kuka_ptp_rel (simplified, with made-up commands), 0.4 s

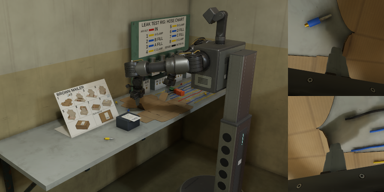R joints 88 24 -117 89 -48 -6 -26, 584 -161 862, 18 18 -97, 2 -98 -18, 0. L joints 79 30 -100 87 -59 -11 -36, 585 186 863, 18 -19 -97, -1 -98 19, 0. Torso joints 789. Base. Camera -912 1780 1721, 63 -70 -34, -74 -67 1

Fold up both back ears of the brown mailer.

R: PTP_REL {A1 -2.35, A2 -5.27, A3 1.69, A4 0.91, A5 1.95, A6 -8.06, A7 4.19}
L: PTP_REL {A1 -1.36, A2 -5.19, A3 -0.59, A4 2.37, A5 3.62, A6 -7.73, A7 5.12}
